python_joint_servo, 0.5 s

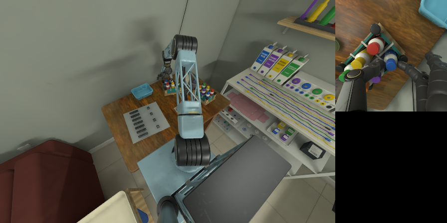R joints 33 61 11 68 -10 52 -46, 821 -378 133, 3 2 -100, 91 41 4, 30, tips 0 -28 175, 30 95 176, 0 26 178, -30 95 176. Torso joints 568. Camera -1 163 948, 47 -32 -82, -56 -83 0
arm.servo_j([0.575, 1.060, 0.193, 1.180, -0.170, 0.902, -0.802])
arm.gripper.move(0.030)
arm.move_thumb(0.000, -0.028, 0.175)
arm.move_index(0.030, 0.095, 0.176)
arm.move_middle(0.000, 0.026, 0.178)
arm.move_ring(-0.030, 0.095, 0.176)
torso.move(0.568)

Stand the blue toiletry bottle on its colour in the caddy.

arm.servo_j([0.578, 1.011, 0.198, 1.188, -0.164, 0.942, -0.803])
arm.gripper.move(0.045)
arm.move_thumb(0.000, -0.036, 0.175)
arm.move_index(0.030, 0.123, 0.158)
arm.move_middle(0.000, 0.034, 0.178)
arm.move_ring(-0.030, 0.123, 0.158)
